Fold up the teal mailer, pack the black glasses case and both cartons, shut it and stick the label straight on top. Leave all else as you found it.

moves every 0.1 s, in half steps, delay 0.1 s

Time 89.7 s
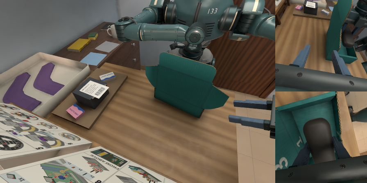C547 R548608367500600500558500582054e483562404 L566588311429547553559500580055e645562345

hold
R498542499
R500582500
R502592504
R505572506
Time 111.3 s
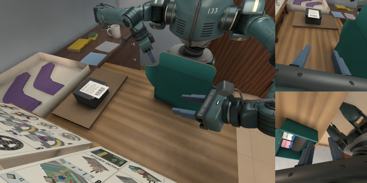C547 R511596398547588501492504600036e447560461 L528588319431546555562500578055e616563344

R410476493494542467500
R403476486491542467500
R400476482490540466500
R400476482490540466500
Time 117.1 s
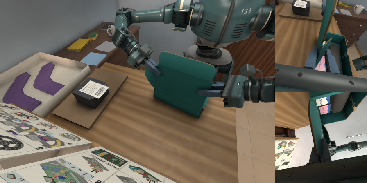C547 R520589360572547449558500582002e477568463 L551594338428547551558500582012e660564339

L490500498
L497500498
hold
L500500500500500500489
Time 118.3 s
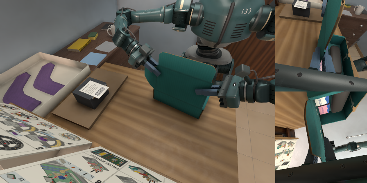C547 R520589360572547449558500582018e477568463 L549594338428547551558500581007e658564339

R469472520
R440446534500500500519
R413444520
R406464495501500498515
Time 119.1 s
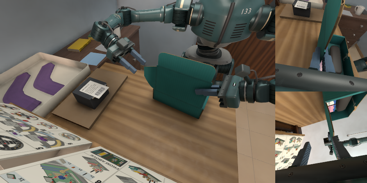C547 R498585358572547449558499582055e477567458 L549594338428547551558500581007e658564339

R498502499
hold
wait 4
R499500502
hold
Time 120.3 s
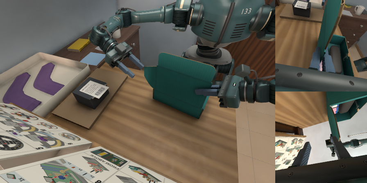C547 R497588358572547450557500582055e477567458 L549594338428547551558500581007e658564339

R514548515500494500500
R525516537
R536500542
R542500531
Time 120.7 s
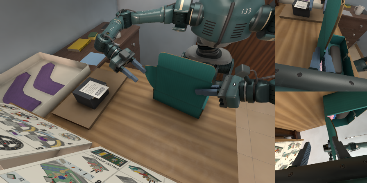C547 R502594363573547451556500583055e477569464 L549594339429547552559500581007e658564339

R546500518
R549500507
R549500495
R548500487500500500494
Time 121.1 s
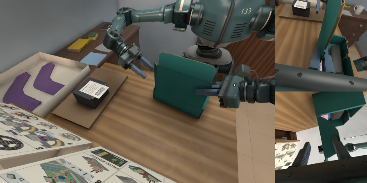C547 R511594365574547451555500583055e477568467 L550594338429547552559500581007e658564339

R545500480
R539500479498500499486
R533500477
R529500476500502500484
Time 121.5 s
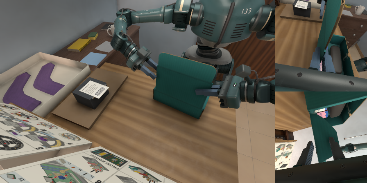C547 R520594362574547452555500584038e477569463 L549594338428547551558500582007e658564339

R523500474
R519500477500500500480e498492474
R512500479e499494480
R507500483
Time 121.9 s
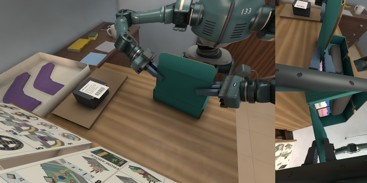C547 R523594357573547451555500583010e477568459 L550594338429547552559500581007e658564339

hold
hold
hold
R500500500500500500495
R501500498500500500495
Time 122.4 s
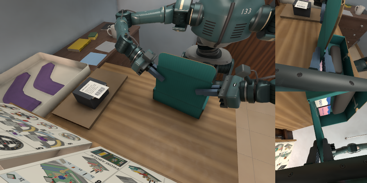C547 R524594356574547451555500583010e477569458 L549594338428547551558500582007e658564339

hold
hold
hold
hold
R501500498500502500506
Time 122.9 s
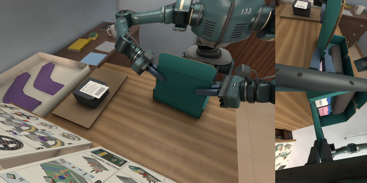C547 R524594356574547452555500584007e477569457 L549594338428547551558500581007e658564339

hold
hold
hold
R488494511500500500511
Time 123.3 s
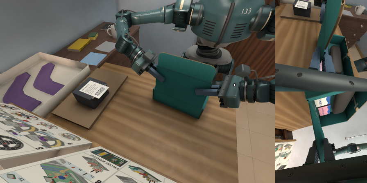C547 R524594356574547451555500583013e477569457 L549594338428547551558500582007e658564339

R467480530500498500500
R446466546500498500503
R433460551
R434458525500500503540
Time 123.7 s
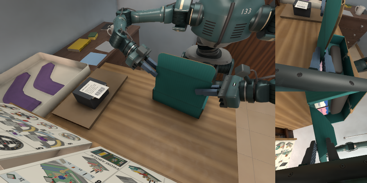C547 R514588363574547452554500584025e477567465 L549594338428547551558500582007e658564339

R442456474502500504540
R452456432505500506540
R458456417507500507532
R480452423508500510500
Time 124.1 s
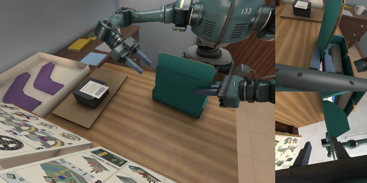C547 R503579353572551453554500584061e477565452 L549594338428547551558500582007e658564339

R521452432510500514500e514460420
R557456440512500518500
R575460445512500518500
R583474448511500515500
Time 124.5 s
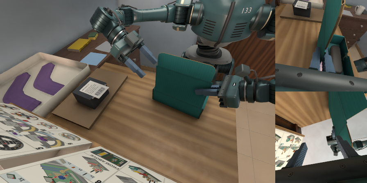C547 R512569341566563458554499584075e481557435 L549594338428547551558500582007e658564339

R588488451511502512500
R591500454510502510500
R591504454510500507500
R577502473508500506500
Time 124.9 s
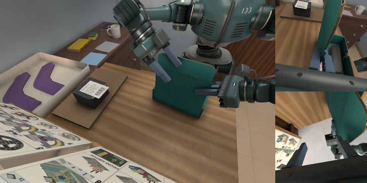C547 R530568331561570463554497584075e487552422 L549594338428547551558500582007e658564339

R553500508507500505500e509478494
R535502537506500502500e493486520 L502500501498500503500
R532510552507500500500 L504500505494500505500
R537524555506498502500 L507500507489498509500
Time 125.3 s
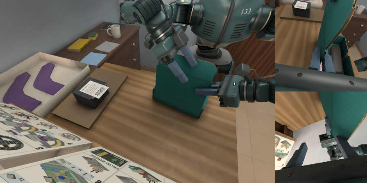C547 R540569336559573466555494583074e487549424 L550594339428547551559503581007e660564339

R539538559505498503500 L508502510482498512500
R539552559504498505500 L509502511477496516500
R541560560502498511500 L510504514473496518500
R537562555499498516500 L513506516471496521500
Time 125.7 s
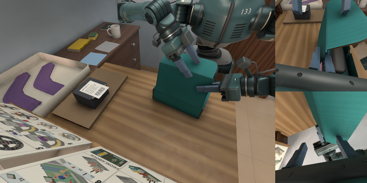C547 R547577348556576468555495583074e483551431 L552594343423547543558523578007e667565339

R531562546495498518500 L515508517467498523500
R523562533491500520500 L515512517467498523500
R517560524488500521500 L513514519467498523500
R513554519487500522500 L515516520466498525500
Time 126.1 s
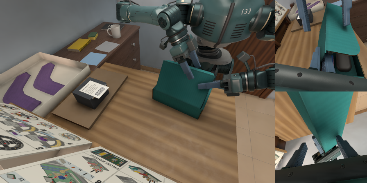C547 R553588356546580463554507584075e482552435 L555597347415543530550551570007e676567340

R507550515486502524500e498494506 L516518523464500524500
R505546511483502525500e502492501 L514520522465502522500
R504544508483502525500e503492495 L512522521465502522500
R503540507485502521500e503500492 L512522518467502523500
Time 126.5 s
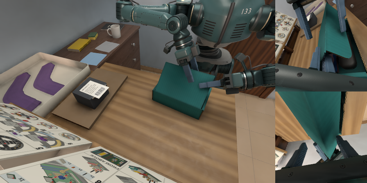C547 R555598359533582454553525581075e482551436 L557601351408534520539575553007e682570342

R502536504485502519500 L510520517469502520500
R500532503484502516500 L509520516473502518500
R500530503485502514500 L507518515474502516500
R502524504489502509500 L505518511478502514500
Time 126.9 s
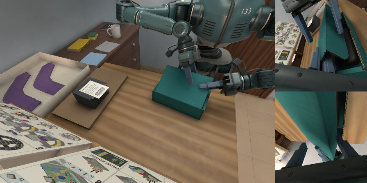C547 R556604361525580445550538578075e482553434 L559605353404525513528589536007e686576344

R503520507491500506500 L505516511481502513500
R510516514500500500506 L503512509486502510500
R518512527513500492500 L503508507
R522506532522500486500 L501502506497504500518
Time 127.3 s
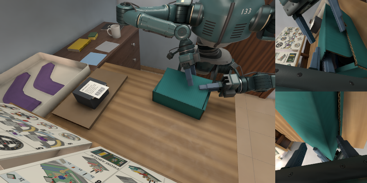C547 R559608364525580446551536578081e482554434 L560607354403519511522594527007e687582346

R518502530526500484500 L504500501500502500500
R512496518526500484500 L521496498500500500519
R506496512523500484500e502492501 L550496491
R504498505519500487500 L575494487
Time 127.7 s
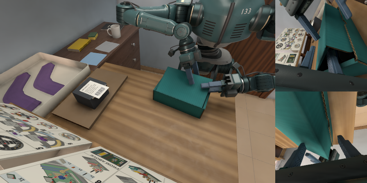C547 R561607368534585460554517583082e482553434 L565607353403520512522594526032e693586349

R502502504517498490500 L591492485
R504512505516498491500 L589484477
R504524505513500492500 L584476463
R504530505513500492500 L571472457
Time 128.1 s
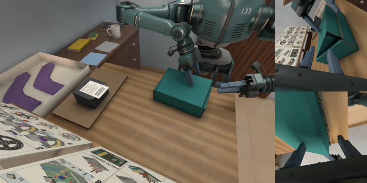C547 R562608369540586469554505584081e482554434 L583604349403520512522594526032e709590361

R502530501512500494500 L555478463
R500526500508500496500 L533486477
R500522500 L515494489
R500516500
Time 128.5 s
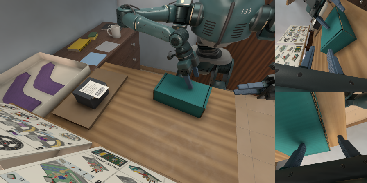C547 R562613370543587474554499584081e482557433 L591601343403520512522594526032e714588365

hold
R500498500
R500478500
R500470500
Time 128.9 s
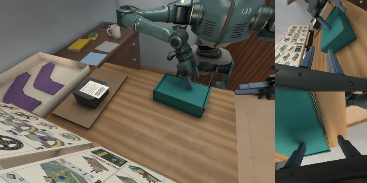C547 R562612370542587474555499584081e482557433 L591601343403520512522594526032e714588365

R500478500
hold
hold
hold
R476476496500510507466 L482500505512494486468
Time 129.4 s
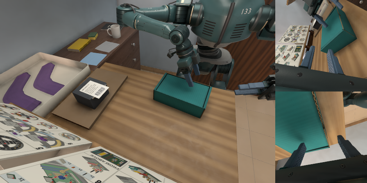C547 R562609370542587474555499584081e482556433 L591601343403520512522594526032e714588365

R451454490499520516500 L467502509524488473500
R430458485497528525500e501458520 L459500510528484466500
R417484483497532529500 L462502510530482465500
R408500482497538532500 L462500510531482463500
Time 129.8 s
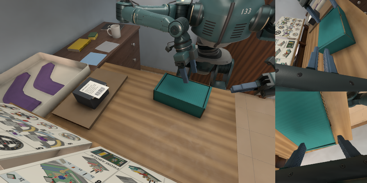C547 R551603367527591467566507575081e482549437 L585601345407536508536583542005e708577356

R400504482496540534500 L460500511532482461500
R396504481496542537500 L459500510533480460500
R393502482496542537500 L460500511534478458500
R395502483495544538500e508482489 L459500513534478458500
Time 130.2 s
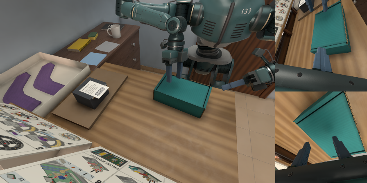C547 R531604363494592462580527553048e482547438 L577601347419558507549559564000e694568346

R395502486495544538500 L459498517536480459500
R395500486495542538500 L464498516532482464500
R395500486496542537500 L472498512525486471500
R397498487496542537500 L482500509515490481500
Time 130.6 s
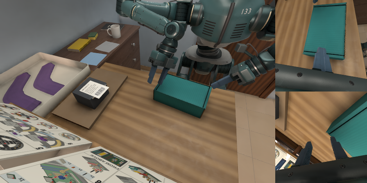C547 R508604360459585466582551527047e484545434 L569601350437576513551528582000e677561341

R400498489496542537500
R399498491496542537500e516498463 L497500500
R401498492496542537500 L500500500500500500500
R402496490496542537500
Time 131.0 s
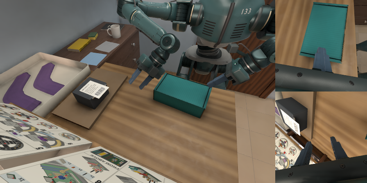C547 R487604357430569481570571501047e487545427 L567601351441579515549521584000e675560340

R404498491496542537500 L500500500
R412498493498538535500
R433498495498530528500
R456500496497520518500
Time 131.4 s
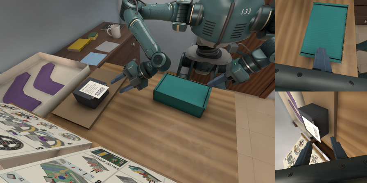C547 R468603355413549502548586482047e491549418 L567601351441579515550521584000e675560340

hold
R496500499500502503500
hold
hold
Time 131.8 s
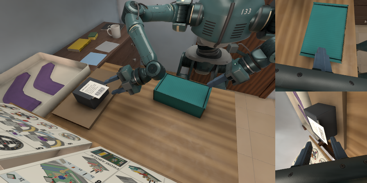C547 R464603354410544508541588478047e492550416 L567601351441579515550521584000e675560340

R474512502
R450520502500498500500
R449520503
R464510502500498500500
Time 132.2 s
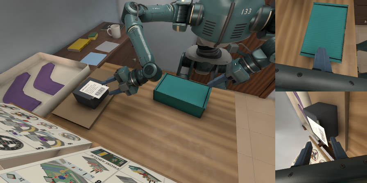C547 R457605355410544507541589479047e490551418 L567601351441579515550521584000e675560340

R484504501
R494502501
hold
R500500500500500500460
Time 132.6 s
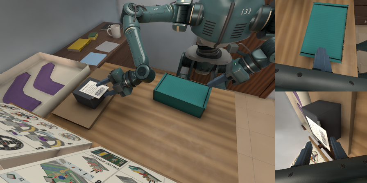C547 R454606355410544507542589479047e489552419 L567601351441579515550521584000e675560340

R500500500500500500460
R500500500500500500460
R500500500500500500466
hold
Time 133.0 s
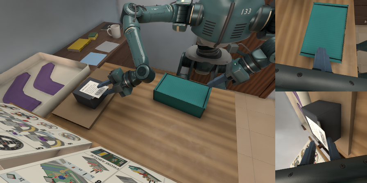C547 R454606355410544507542589479021e489552419 L567601351441579515550521584000e675560340

hold
hold
hold
hold
